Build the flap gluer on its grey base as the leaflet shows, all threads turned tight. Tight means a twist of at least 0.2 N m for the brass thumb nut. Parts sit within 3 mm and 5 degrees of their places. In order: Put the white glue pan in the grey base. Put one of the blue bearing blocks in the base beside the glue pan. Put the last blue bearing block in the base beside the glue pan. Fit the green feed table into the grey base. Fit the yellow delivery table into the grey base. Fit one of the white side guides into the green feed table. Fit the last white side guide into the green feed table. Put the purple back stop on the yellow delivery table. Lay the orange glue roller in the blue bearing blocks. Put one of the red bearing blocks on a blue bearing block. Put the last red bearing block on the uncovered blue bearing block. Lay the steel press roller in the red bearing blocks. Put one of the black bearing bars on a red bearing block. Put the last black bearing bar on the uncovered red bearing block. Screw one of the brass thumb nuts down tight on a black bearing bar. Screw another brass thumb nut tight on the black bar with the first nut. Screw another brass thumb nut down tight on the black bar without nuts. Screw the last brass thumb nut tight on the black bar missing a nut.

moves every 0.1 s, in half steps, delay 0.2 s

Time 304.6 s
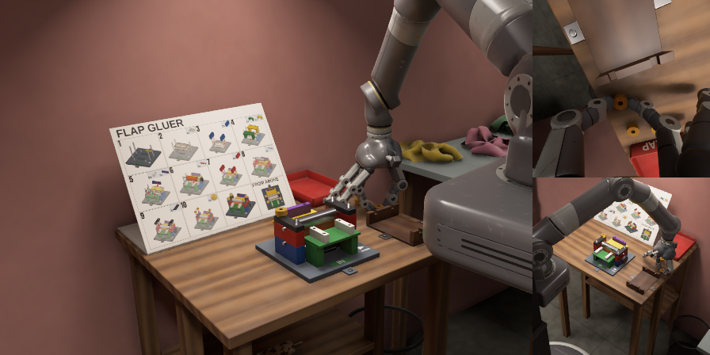C519 R566631580500600500402500481019t500476675i530620661m500519677r470620661e578493510

R499442498t500511497i500492506r500491506
R494424494498498501500i500492505r500493505
R477412471498482501500i500492505r500492505
R459410445500464500500i500492505r500492505
R441422425500446500500i500492505
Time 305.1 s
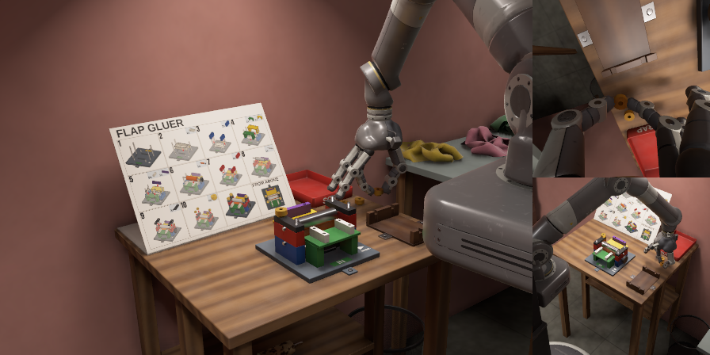C519 R564614578499600500403499476019t500477675i530607670m500519677r470609670e579481503

R431438415499428498500i500491504r500495503
R428450410499420498500
R425458404497418499500i500495502
R423466401497418499500
R420474400497418499500
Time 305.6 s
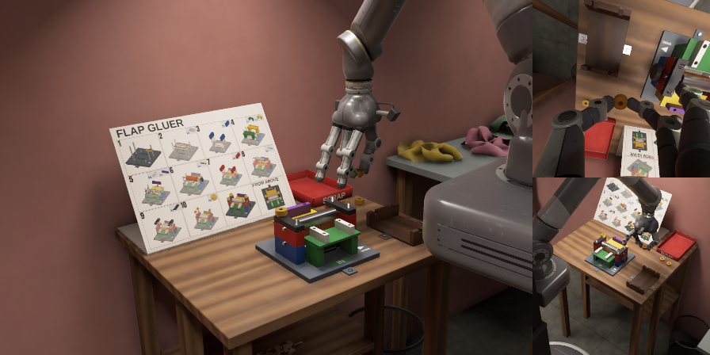C519 R545597554500600501439500421019t500477675i530596675m500519677r470601674e579463487

R420480400498418501500e485472456
R420486400498418501500e483476461
R421494397499422498500
R423504401499426498500
R432518412498444501500
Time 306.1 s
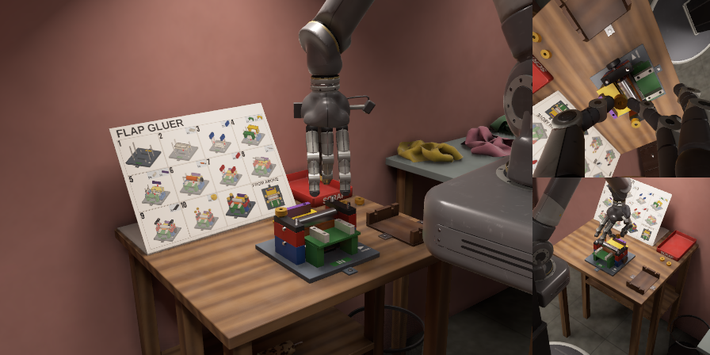C519 R523592526500600501513501401019t500477675i530595676m500519677r470601674e574455475

R442532427498466501500
R463538454498482501500
R482538480
R497524495
hold
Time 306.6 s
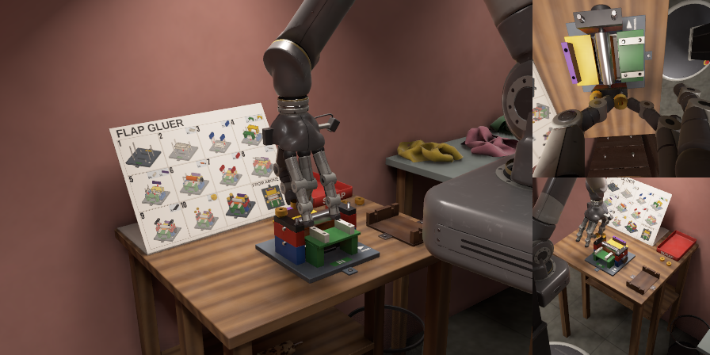C519 R510600510500600500543500410019t500477675i530595676m500519677r470600674e567458476

R500500500500500500500
hold
hold
hold
R502504499
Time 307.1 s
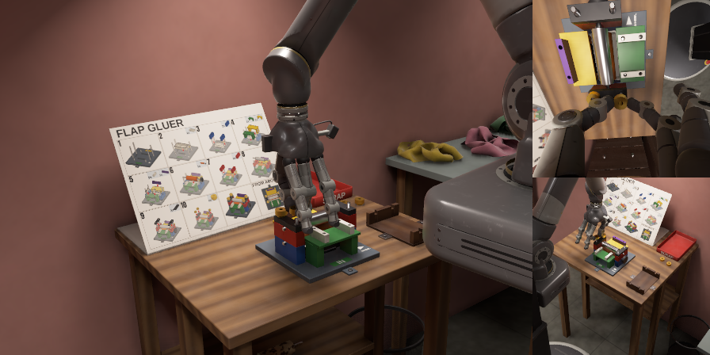C519 R510602510500600500543500410019t500477675i530595676m500519677r470600674e567458477

R502512499
R500518500
R500512500
hold
hold
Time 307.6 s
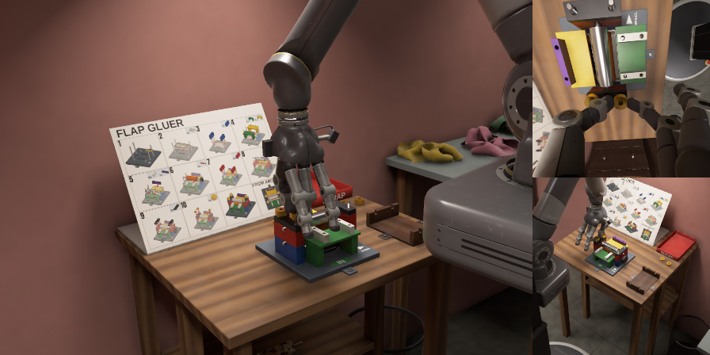C519 R510605510500600500543500410019t500477675i530595676m500519677r470600674e566460478

R500502500500506500500
R500506500500516500500
R498506501500532500500
R501504502500548500500
R501502502500574500500
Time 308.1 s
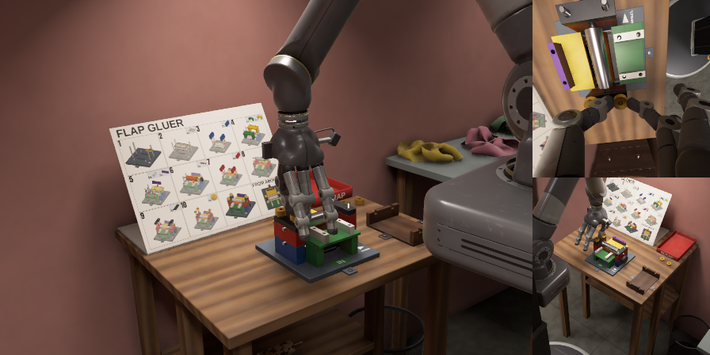C519 R510606509500600500531500405019t500477675i530595676m500519677r470600674e564460478

R501502502500598500500
R501502502500608500500
R501502502500610500500
R503502501500610500500
R503502501500612500500
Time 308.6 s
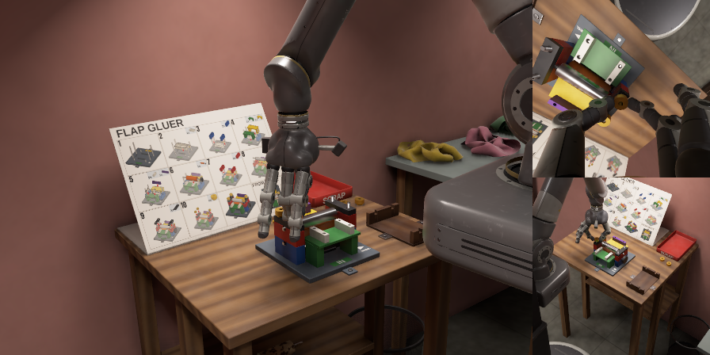C519 R510606510500600500444500417019t500477675i530595676m500519677r470600674e558459472

R503502501500610500500e467498468
R502502499500610500500
R502500499499610498500
R500500500499610498500
R499502498500610500500
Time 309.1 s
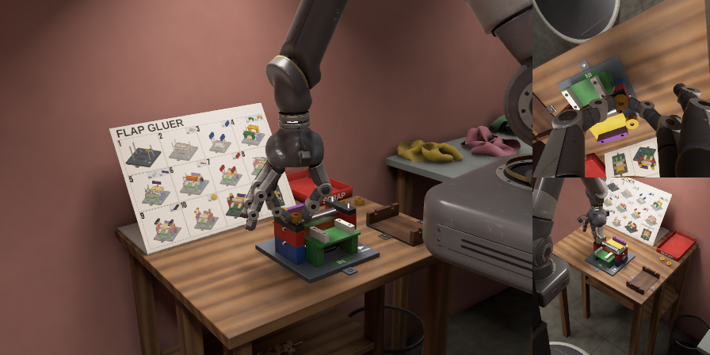C519 R510606510500600500400500510019t500478675i530595676m500520677r470600674e550458464

R499500498502608499500
R499500498500608500500
R499502498500610500500
R499500498500610500500
R497500499500610500500
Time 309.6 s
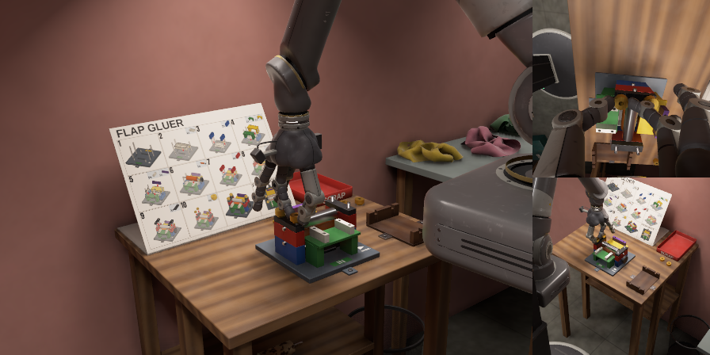C519 R511606510500600500460500592019t500478675i530595676m500520677r470600674e543460457

R498502501500608500500
R498500501500608500500
R498500501500610500500
R498502501500610500500e458522461
R498500501502608499500
